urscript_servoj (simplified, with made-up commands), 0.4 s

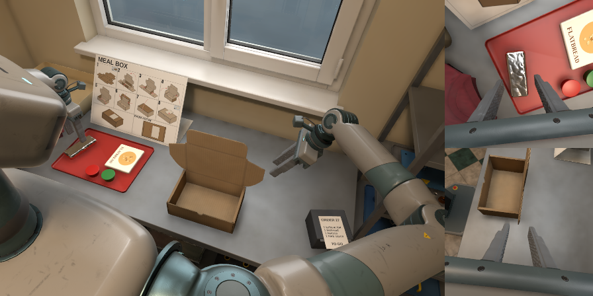R joints 70 49 -77 89 102 -72 -58, 636 -230 220, -4 48 -87, 100 4 -3, 40. L joints 73 61 -99 75 88 -64 2, 601 549 88, 0 0 -100, -22 -98 0, 65. Torso joints 856. Base. Camera -12 -248 968, 65 20 -73, 35 -94 5
right: servoj([1.2208, 0.8495, -1.3455, 1.5452, 1.7811, -1.2546, -1.0096])
right: rq_move(176)
left: servoj([1.2671, 1.0593, -1.7252, 1.3039, 1.5354, -1.1239, 0.0407])
left: rq_move(125)
set_torso([0.856])
set_base([0.000, 0.000, 0.0000])

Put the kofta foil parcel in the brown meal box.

left: servoj([1.1681, 1.0094, -1.7180, 1.2071, 1.5347, -1.0314, -0.1067])
set_base([0.000, 0.000, 0.0002])
